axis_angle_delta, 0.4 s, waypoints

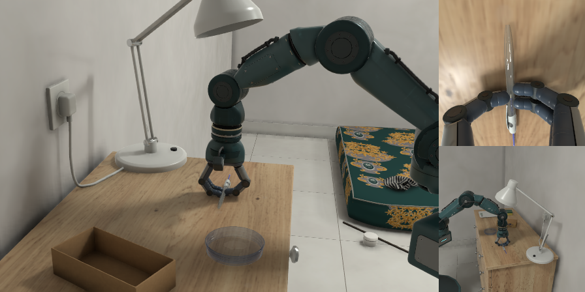R 509 298 -3, 2 2 -100, 69 72 3, 3, tips 0 -9 106, 10 8 108, -10 8 108. Camera -256 875 450, 76 -56 -34, -59 -81 2

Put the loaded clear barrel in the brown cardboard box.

position: 0.0 0.1 0.5; rotation: -0.50 0.84 -0.21 0.1; gripper: 0.0; thumb: 0.0 1.0 -0.7; index: 0.0 -0.9 -0.5; middle: 0.0 -0.9 -0.5
